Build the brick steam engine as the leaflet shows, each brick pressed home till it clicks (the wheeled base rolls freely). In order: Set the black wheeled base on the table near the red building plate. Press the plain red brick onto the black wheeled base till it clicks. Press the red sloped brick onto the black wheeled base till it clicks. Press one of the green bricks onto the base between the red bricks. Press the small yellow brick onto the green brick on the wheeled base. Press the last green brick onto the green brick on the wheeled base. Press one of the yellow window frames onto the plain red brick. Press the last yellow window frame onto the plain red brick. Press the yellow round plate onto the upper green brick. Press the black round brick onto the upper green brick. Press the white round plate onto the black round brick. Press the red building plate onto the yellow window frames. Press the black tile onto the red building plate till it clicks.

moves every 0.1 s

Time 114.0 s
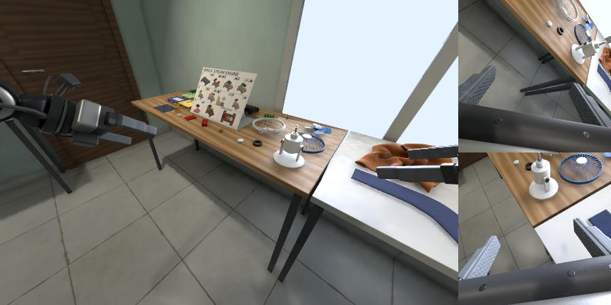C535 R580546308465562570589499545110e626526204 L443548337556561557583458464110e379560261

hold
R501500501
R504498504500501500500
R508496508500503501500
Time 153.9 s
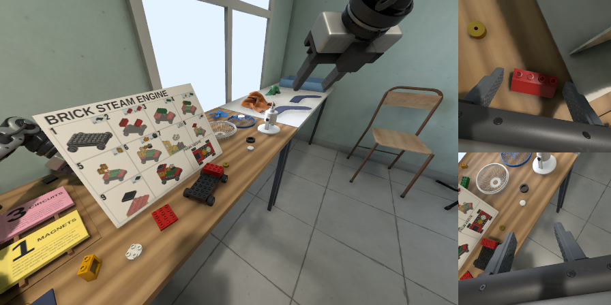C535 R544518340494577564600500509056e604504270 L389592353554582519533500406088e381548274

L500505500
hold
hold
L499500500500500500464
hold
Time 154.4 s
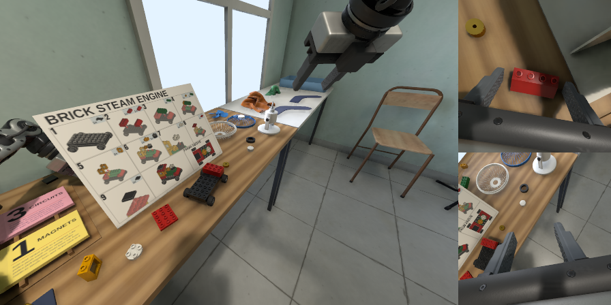C535 R544518340494577564600500509056e604504270 L389593353554582519533500406074e382549274

hold
hold
L500498500
L500489500
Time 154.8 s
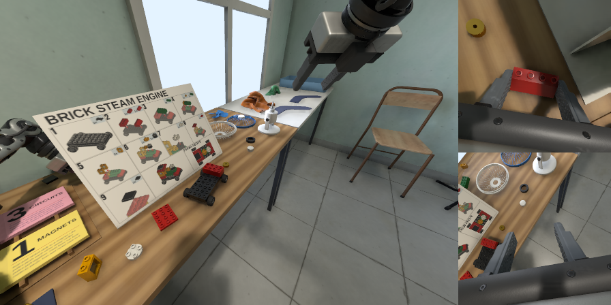C535 R544518340494577564600500509056e604504270 L389593353554582519533500406063e382549274

L500479500500499500500
L501469501500497500500
L502462501500496500500
L502454502500495500500
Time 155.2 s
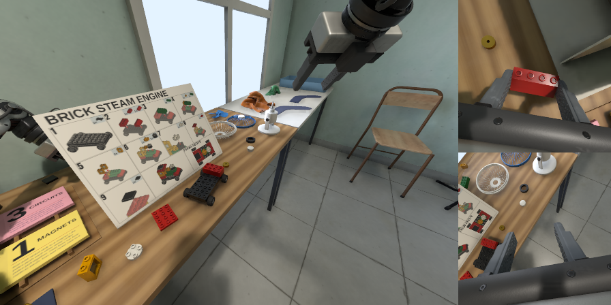C535 R544518340494577564600500509056e604504270 L389578353553582521537500407063e380545273

L504449503500494500500
L506447504500494500500
L508447504500494500500
L510448505500494499500
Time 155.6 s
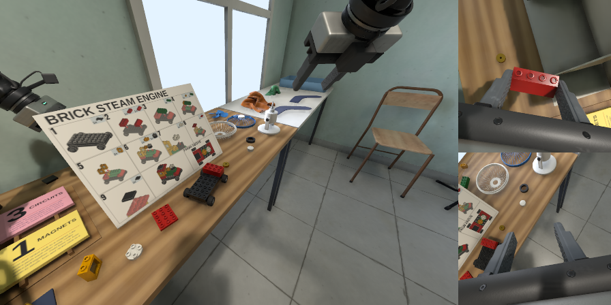C535 R544518340494577564600500509056e604504270 L392555355551582526546500411063e381538275

L512449506500494500500
L516450507500494500500
L519450507500493500500
L522452507500493500500
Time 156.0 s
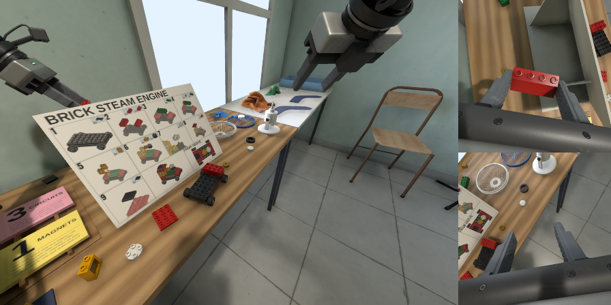C535 R544518340494577564600500509056e604504270 L399533358548582531554500416063e385530282

L526454507500494500500
L531458507500494500500
L536461506500494500500
L541466504500494500500e513480507
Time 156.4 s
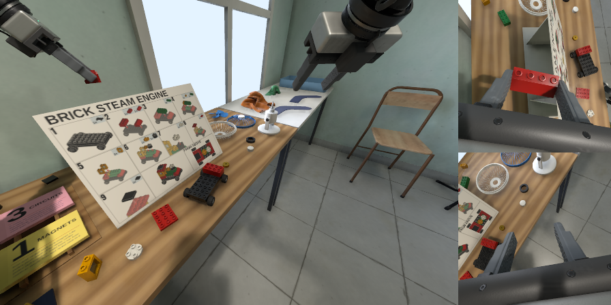C535 R544518340494577564600500509056e604504270 L413515360545582535562500421063e393521288

L544472502500494500500
L547480498500494499500
L550488495500494499500
L551497490500494500500
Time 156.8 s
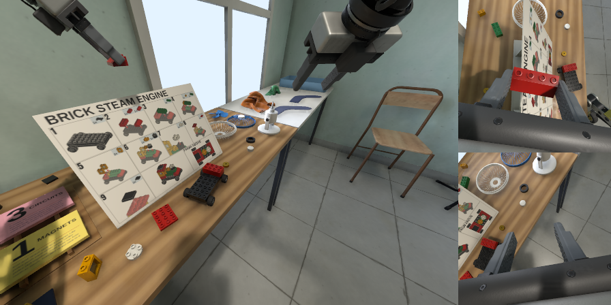C535 R544518340494577564600500509056e604504270 L434507359541582540569500428063e397516291

L550504485500494500500
L547513481500494499500
L544519479500494499500
L540525477500494499500
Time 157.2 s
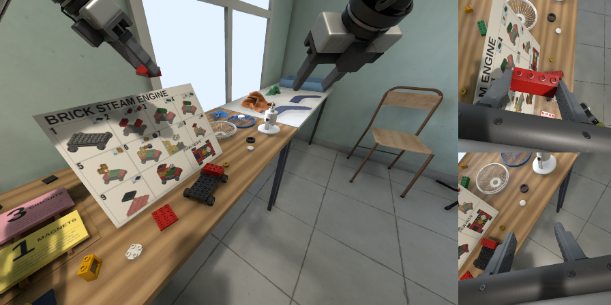C535 R544518340494577564600500509056e604504270 L454514351537582544576501434063e397520293

L536530476499494500500
L531534475499494500500
L527537476499494500500
L523541476500494499500
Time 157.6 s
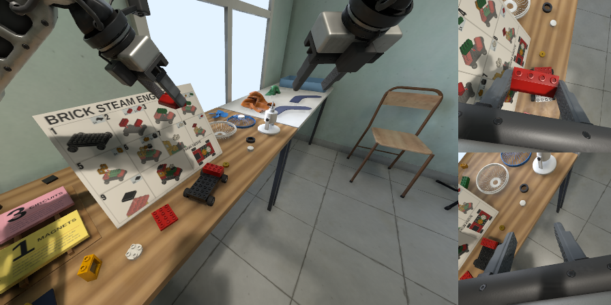C535 R544518340494577564600500509056e604504270 L468529340533582547581501442063e396526293

L520544477500494499500
L517546479499494500500
L514547482499493500500
L511549484500494500500
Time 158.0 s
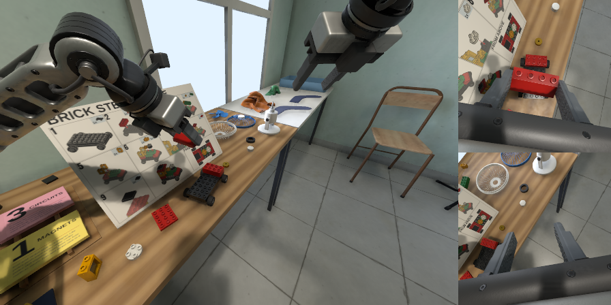C535 R544518340494577564600500509056e604504270 L475549331529582550587500450063e395533292

L509551486500494500500
L507551489500494500500
L504549492500494500500
L502543495500495500500
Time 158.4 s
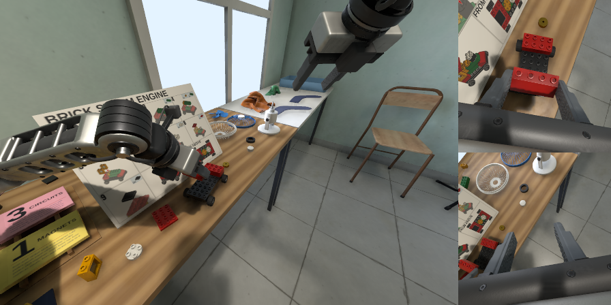C535 R544518340494577564600500509056e604504270 L477571327524582552591500458063e394543291

L501537497500496500500
L501530499500497500500
L500523499500498500500
L500512500
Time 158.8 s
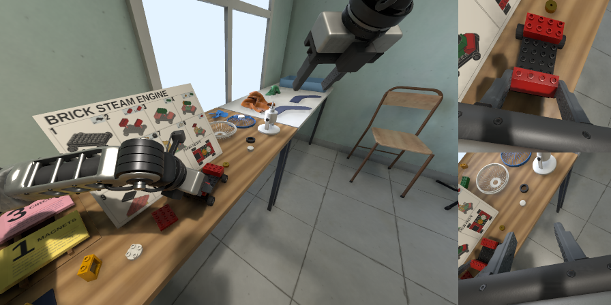C535 R544518340494577564600500509056e604504270 L478583326522582553592500462063e395550290

hold
L499500500
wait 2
L500500499
L500501499
